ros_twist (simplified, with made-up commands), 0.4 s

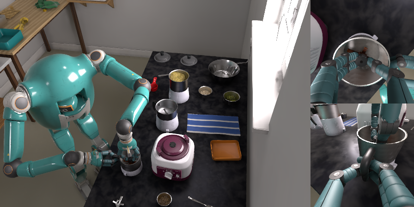R 499 14 48, 37 83 -41, 91 -41 -1, 0, tips 0 2 141, 12 -3 143, -12 -1 144. L 563 48 79, -1 0 -100, -52 -85 0, 17, tips 0 17 145, 12 -17 146, -12 -16 146. Base. Camera 1322 -363 1244, -57 45 -69, 66 75 -6

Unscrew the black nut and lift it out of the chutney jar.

right_twist: {linear: {x: 0.000, y: 0.000, z: 0.000}, angular: {x: 0.00, y: 0.00, z: 0.00}}
right_gripper: {position: 0.000}
right_thumb: {thumb_x: 0.000, thumb_y: 0.002, thumb_z: 0.000}
right_index: {index_x: 0.000, index_y: 0.002, index_z: 0.004}
right_middle: {middle_x: 0.000, middle_y: -0.001, middle_z: 0.002}
left_twist: {linear: {x: 0.005, y: 0.000, z: -0.002}, angular: {x: 0.02, y: -0.01, z: 1.99}}
left_gripper: {position: 0.002}
left_thumb: {thumb_x: 0.000, thumb_y: 0.000, thumb_z: 0.000}
left_index: {index_x: 0.000, index_y: 0.000, index_z: 0.000}
left_middle: {middle_x: 0.000, middle_y: 0.000, middle_z: 0.000}
cmd_vel: {linear: {x: 0.000, y: 0.000}, angular: {z: 0.000}}
